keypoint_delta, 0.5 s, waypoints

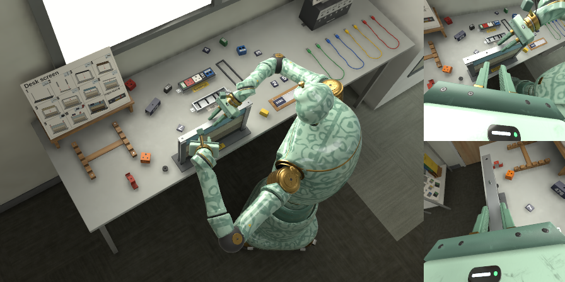R 130 1632 953, -63 65 -42, -55 -1 83, 25. L 85 1499 788, 5 64 77, 100 -1 -6, 23. Base. Camera 2642, 7 88 46, 100 -8 0

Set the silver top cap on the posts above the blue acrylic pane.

R500507502487497517514498475 L500500500 B500500500
